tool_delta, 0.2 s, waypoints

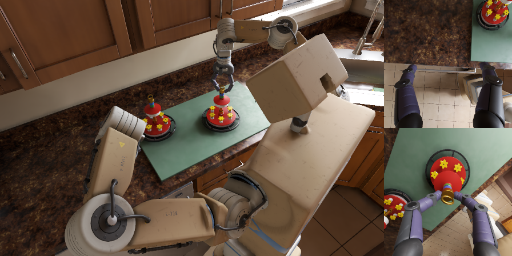R 111 706 963, 0 100 0, 92 0 -40, 20, tips 0 -19 146, 0 17 146. L -265 623 495, -28 88 38, 81 0 58, 126, tips 0 75 146, 0 -74 147. Base. Camera 917, -3 70 71, 100 4 0

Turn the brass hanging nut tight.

R501500501500500556485t500507498i500490497 L500500500500500500500 B500500500
